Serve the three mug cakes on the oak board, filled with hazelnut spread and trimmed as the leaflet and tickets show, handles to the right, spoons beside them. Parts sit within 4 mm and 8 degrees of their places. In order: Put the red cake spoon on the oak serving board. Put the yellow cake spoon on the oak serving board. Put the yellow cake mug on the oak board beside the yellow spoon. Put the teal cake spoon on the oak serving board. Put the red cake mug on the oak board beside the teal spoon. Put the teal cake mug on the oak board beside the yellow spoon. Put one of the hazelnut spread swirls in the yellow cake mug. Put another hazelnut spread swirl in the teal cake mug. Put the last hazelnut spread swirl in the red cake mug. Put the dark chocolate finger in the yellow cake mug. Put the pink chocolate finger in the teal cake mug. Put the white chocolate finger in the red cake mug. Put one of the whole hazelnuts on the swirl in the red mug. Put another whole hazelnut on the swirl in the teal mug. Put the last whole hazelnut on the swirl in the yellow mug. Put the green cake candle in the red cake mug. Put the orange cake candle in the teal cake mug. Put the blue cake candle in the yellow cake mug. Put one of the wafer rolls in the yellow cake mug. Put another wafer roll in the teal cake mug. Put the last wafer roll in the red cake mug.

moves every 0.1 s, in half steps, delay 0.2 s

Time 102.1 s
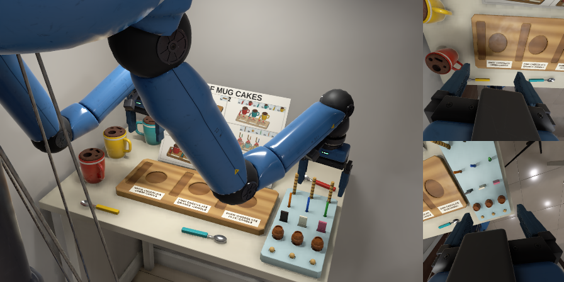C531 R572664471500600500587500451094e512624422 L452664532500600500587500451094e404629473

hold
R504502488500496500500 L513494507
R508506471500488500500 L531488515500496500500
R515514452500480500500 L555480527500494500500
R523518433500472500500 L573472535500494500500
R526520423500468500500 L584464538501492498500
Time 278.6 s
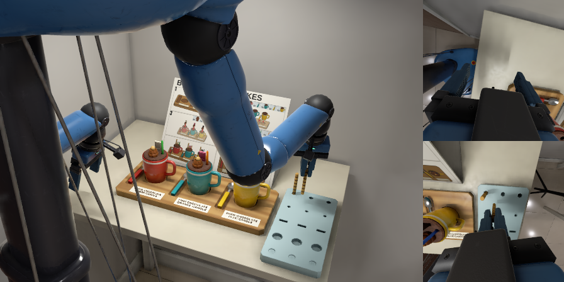C531 R570680508502599514599500488009e520626439 L408689508473596509534500594093e386626431

R402476452
R401474459
R398474467
R396474480
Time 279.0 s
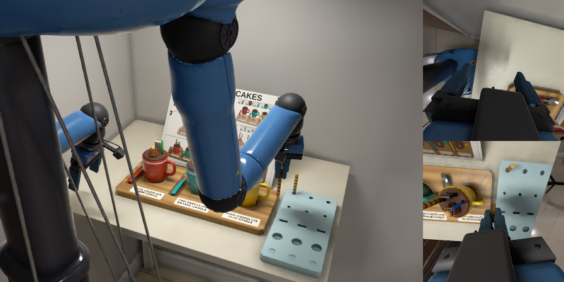C531 R549675498502599514599500488009e507633426 L407689507473596510534500594093e386626431

R393476495
R391478511
R395478523
R397476534500498500500
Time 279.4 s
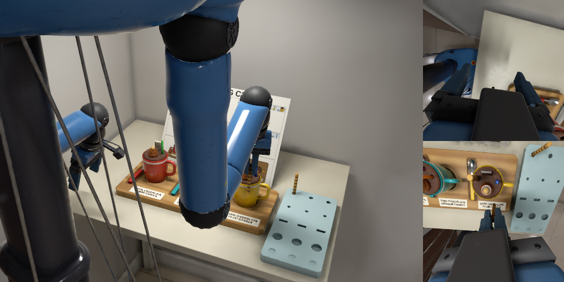C531 R526669494502599514599500488009e498635416 L407689507473596510534500594093e386626431

R399476541
R401476549
R405478557
R414480561
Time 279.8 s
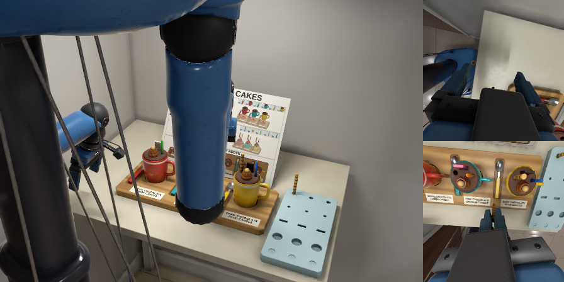C531 R504664502503599514599499489009e496635418 L407689507473596510534500594093e386626431

R426484570
R449494572
R479504566
R506510556
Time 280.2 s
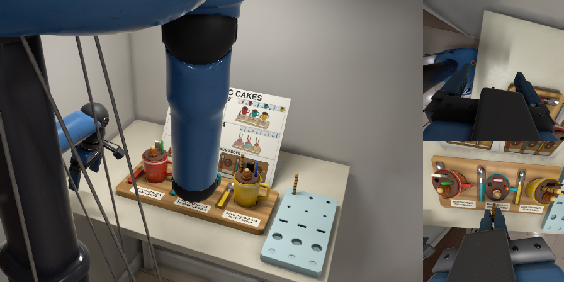C531 R486660516503599514599499489009e492632432 L407689507473596510534500594093e386626431

R523514544
R523512529
R513506512
hold
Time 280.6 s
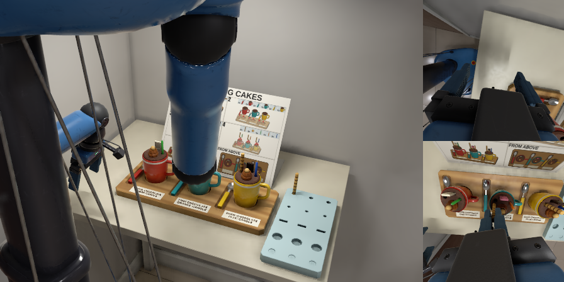C531 R488663527502599513599499489009e492628443 L407689508473596510534500594093e386626431

hold
hold
hold
hold
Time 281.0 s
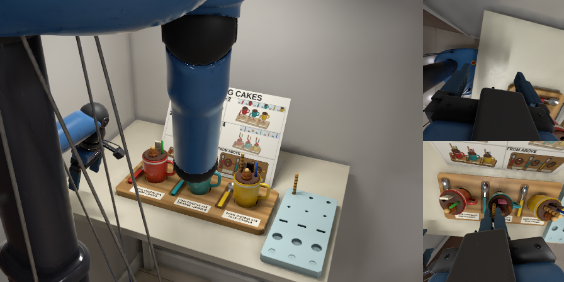C531 R489663528502599514599500489009e492628444 L407689507473596510534500594093e386626431

R499504502
R499508502
R499510502
R500512500
R500518500
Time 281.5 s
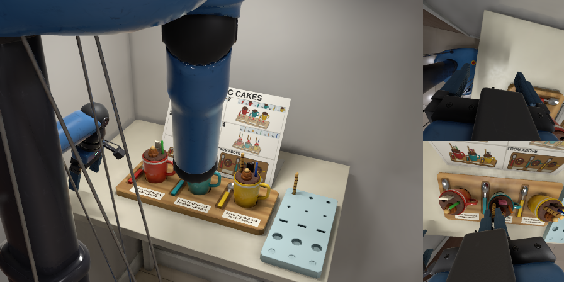C531 R489664528502599514599500489009e492628444 L407689507473596510534500594093e386626431

R500524500
R500524500
R500522500
R501518498
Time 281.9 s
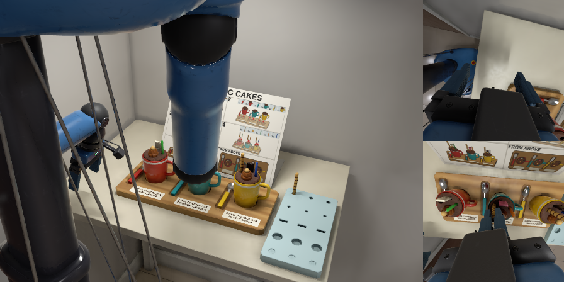C531 R489668528502599514599500489009e492628443 L407689507473596510534500594093e386626431

R500512500
R500506500
hold
hold
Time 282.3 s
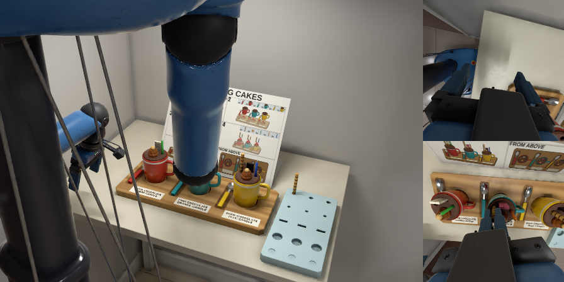C531 R489672528502599514599500489009e492629442 L407689507473596510534500594093e386626431

R500500500500500500514
hold
hold
hold
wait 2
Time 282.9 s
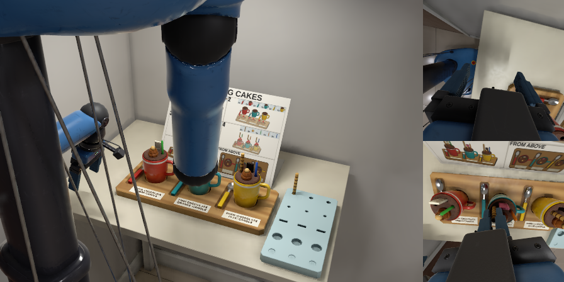C531 R489672528502599514599500489020e492629442 L407689507473596510534500594093e386626431

R500488500
R498466499
R504456498
R514460498
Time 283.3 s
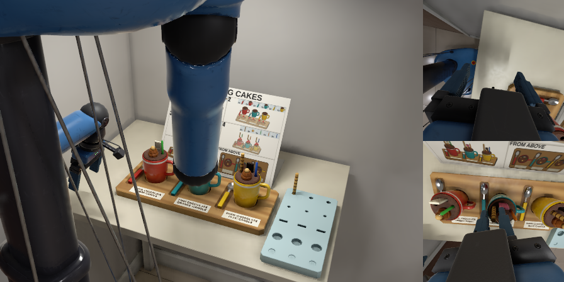C531 R489671528502599514599500489023e492629442 L407689507473596510534500594093e386626431

R533474494497500500500
R556494491494500501500
R576510490
R590522488496500499500
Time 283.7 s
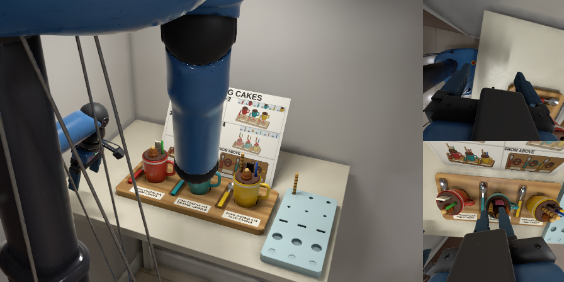C531 R492663528502599513599500489023e494628443 L407689507474596510534500594093e386626431

R595526487494500501500
R597526488494500501500
R596526490496500499500
R597526488496502499500
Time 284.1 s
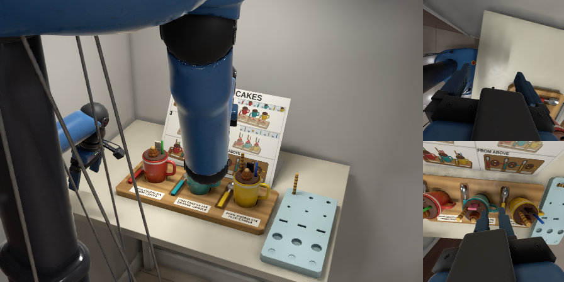C531 R511667525501600510599500489023e500628443 L407689507473596510534500594093e386626431

R595526487496502499500
R597526488496500499500
R597528488496500499500
R597528488496500499500
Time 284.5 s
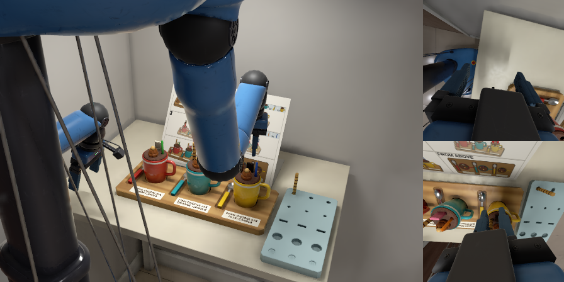C531 R532673523500600506599500489023e507627444 L407689507474596510534500594093e386626431

R595526487496500499500
R594524489496500499500
R581522489
R562516493498502499500
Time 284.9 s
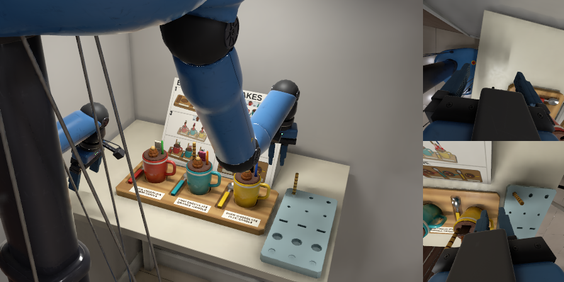C531 R554680520500600502599501489023e516623448 L407689507473596510534500594093e386626431

R537508497498502499500
R514502498498500499500
hold
hold
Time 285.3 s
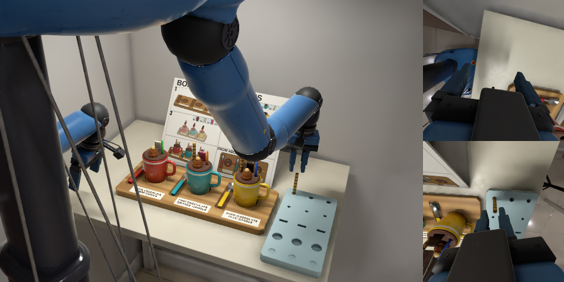C531 R568684519500600500599501488023e524618452 L408689507473596510534500594093e386626431

hold
R500516500
R500534500
R500540500
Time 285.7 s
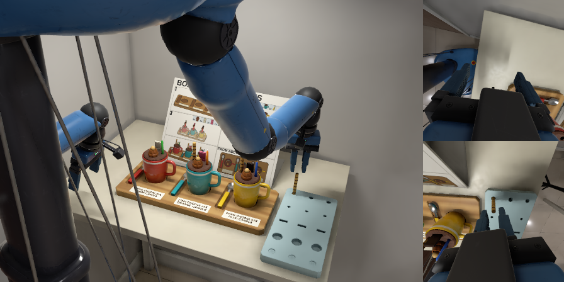C531 R568683518500600500599500488023e524618452 L407689507473596510534500594093e386626431

R500534500
R498520499
hold
hold
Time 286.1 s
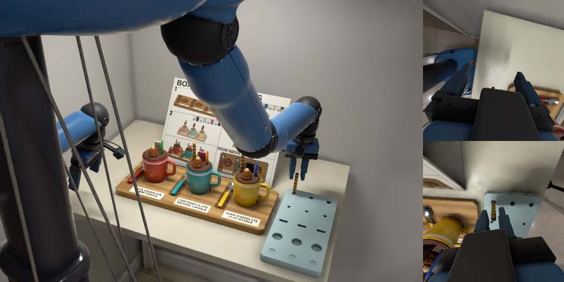C531 R568691518500600500599500488023e525617453 L408689508473596510534500594093e386626431

hold
hold
R500500500500500500486
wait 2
R500498500
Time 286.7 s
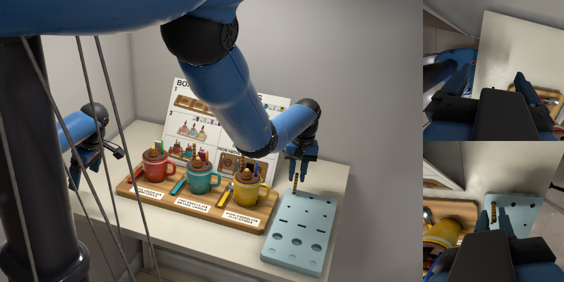C531 R568692518500600500599500488023e525617453 L407689507473596510534500594093e386626431

hold
hold
R500496500
R500482500
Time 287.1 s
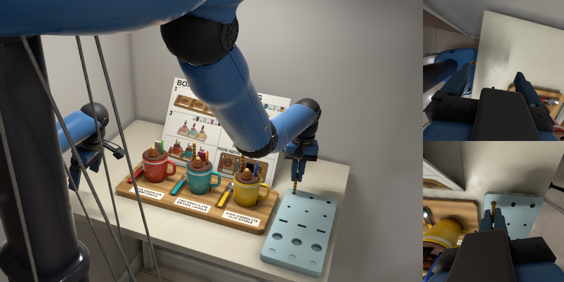C531 R568692518500600500599500488009e525617453 L407689507473596510534500594093e386626431

R498466499
R489460502
R475462507
R451468517
